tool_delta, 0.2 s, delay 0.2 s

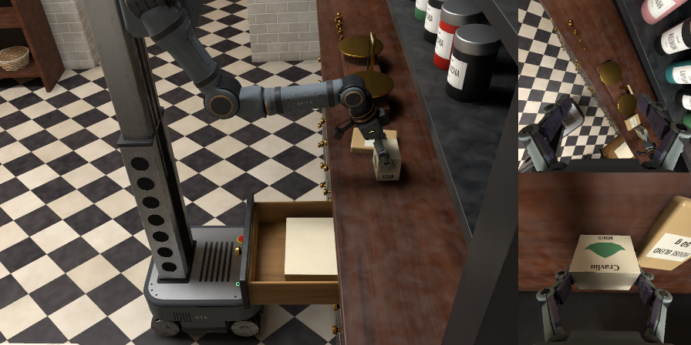R 283 909 1102, 45 89 -2, 5 0 100, 87. L 102 492 1703, 45 88 14, 80 -33 -50, 106. Camera 1899, -5 65 76, 100 7 0

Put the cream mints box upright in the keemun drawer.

R497500481500500500490 L500499500500500500500
